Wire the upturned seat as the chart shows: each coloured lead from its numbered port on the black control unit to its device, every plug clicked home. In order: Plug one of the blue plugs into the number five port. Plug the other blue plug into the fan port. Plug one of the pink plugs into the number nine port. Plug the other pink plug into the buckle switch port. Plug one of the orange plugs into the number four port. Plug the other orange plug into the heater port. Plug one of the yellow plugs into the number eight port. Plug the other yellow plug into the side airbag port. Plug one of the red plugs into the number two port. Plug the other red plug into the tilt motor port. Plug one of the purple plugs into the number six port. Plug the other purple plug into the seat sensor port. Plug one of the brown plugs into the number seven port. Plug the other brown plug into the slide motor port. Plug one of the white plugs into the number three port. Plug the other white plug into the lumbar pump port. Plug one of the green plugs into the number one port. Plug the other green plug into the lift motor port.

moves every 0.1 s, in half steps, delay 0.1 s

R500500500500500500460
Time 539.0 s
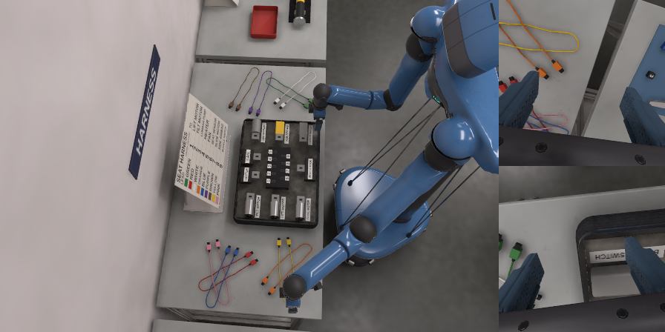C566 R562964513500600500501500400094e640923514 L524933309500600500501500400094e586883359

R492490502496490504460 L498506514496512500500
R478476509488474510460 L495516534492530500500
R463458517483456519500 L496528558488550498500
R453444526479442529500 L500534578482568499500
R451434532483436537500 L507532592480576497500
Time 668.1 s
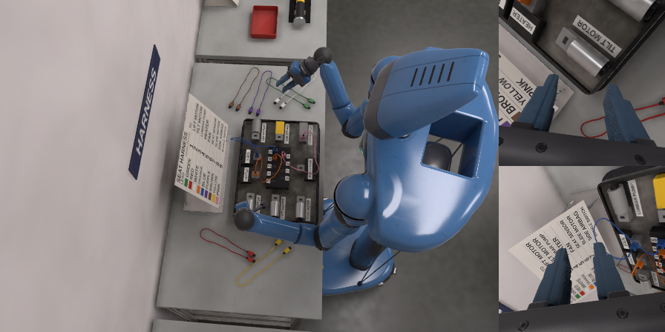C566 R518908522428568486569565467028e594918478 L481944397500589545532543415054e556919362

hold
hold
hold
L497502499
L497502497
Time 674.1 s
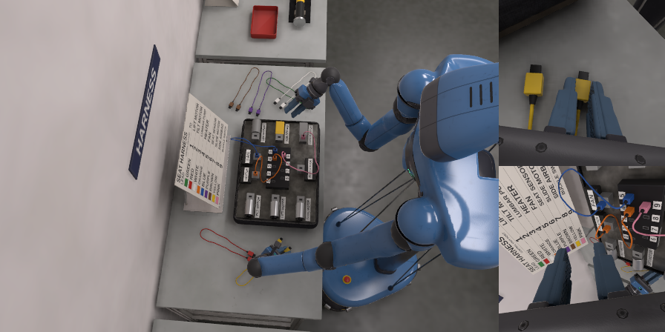C566 R526908490433568471574565482028e610918463 L524990365555571545564499423017e558904341

L498494500501500508500
L498484500503500516500
L500472502507502525500
L503460506510504533500
L502448512513508536500
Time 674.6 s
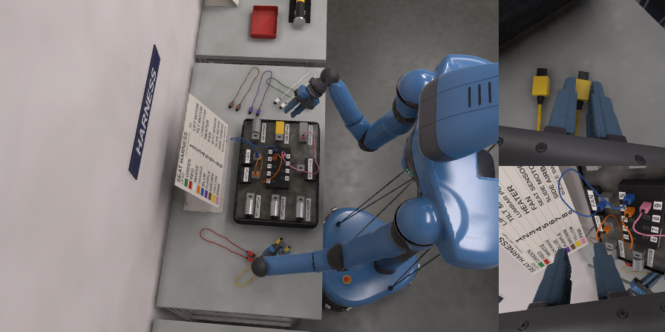C566 R526908490433568471574565482028e609918463 L523985366541578547562514423017e575913341

L501426526516518544500
L499408541519530549500
L497402553519538551500
L499400561520544553500
L500398567520548553500
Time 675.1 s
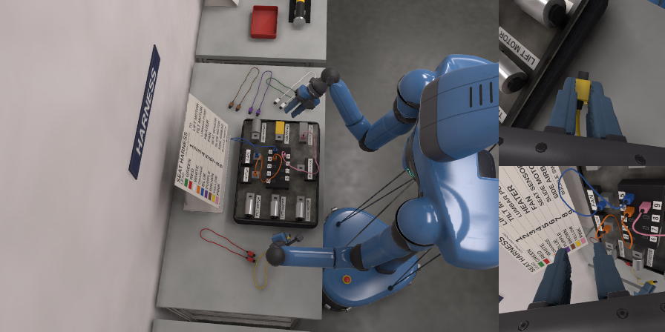C566 R526908490433568471574565482028e610918463 L523961377517584552522548415017e592918343

L498402571518552554500
L497416584518554554500
L497430598517556552500
L499450608514558544500
L496470616509556541500
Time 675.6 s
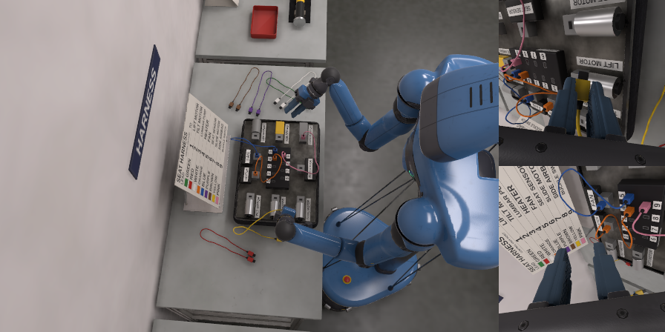C566 R526908490433568471574565482028e610918463 L522940402506581559454555430017e592918347

L497480618507556539500
L497480620507556537500
L497480620509554539500
L499482620511552541500
L499484620516548542500
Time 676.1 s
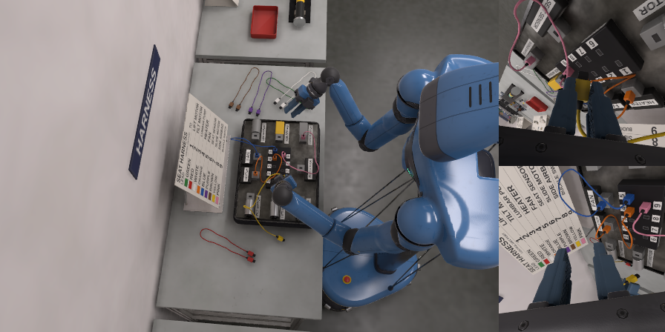C566 R526908490433568471574565482028e609918463 L522935435508579561410532470017e582914359

L499492618518546542500
L497526600517540540500
L497560576516534534500
L499568543512522524500
L498560513506510513500
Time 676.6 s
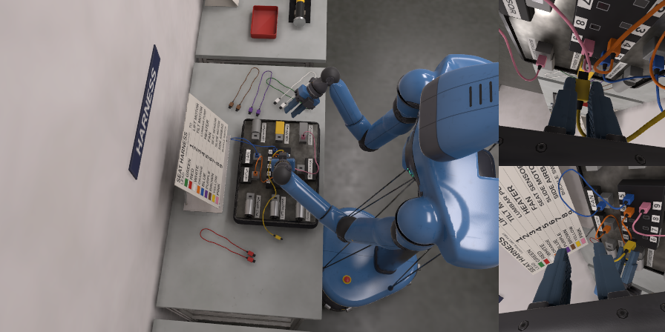C566 R526908490433568471574565482028e610918463 L521944458506572570400502506017e579911367

L500538498
hold
hold
hold
L500500502
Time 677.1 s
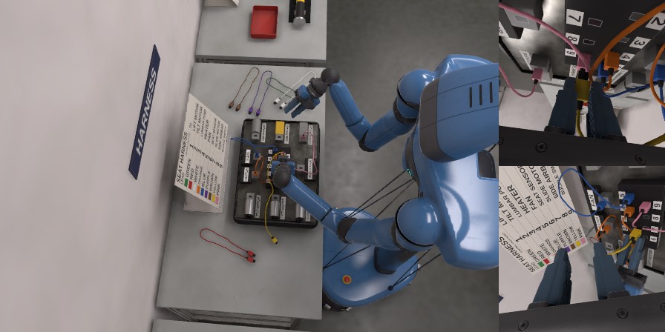C566 R526908490433568471574565482028e610918463 L521949458505571570400500507017e580912366

hold
hold
L498500500
hold
hold
hold
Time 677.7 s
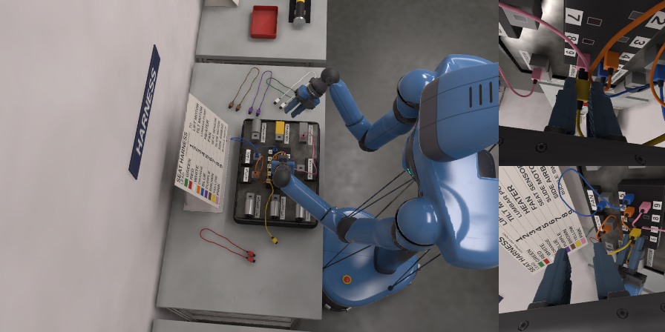C566 R526908490433568471574565482028e610918463 L521949458505571570400500507017e579911366

L500520498502504502500
L499540496505506503500
L499542496
L500536498
L500524500
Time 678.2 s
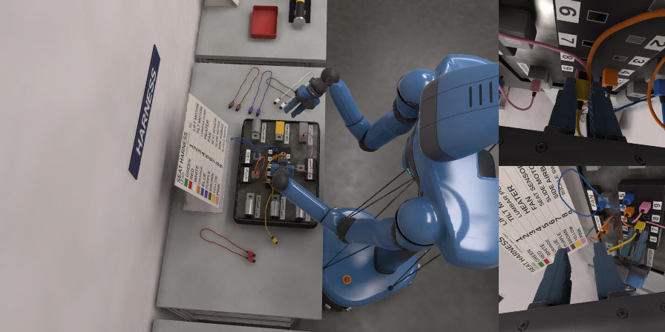C566 R526908490433568471574565482028e610918463 L521957458506570572401499510017e579911366

L500514500500500500500
L500508500
hold
hold
hold
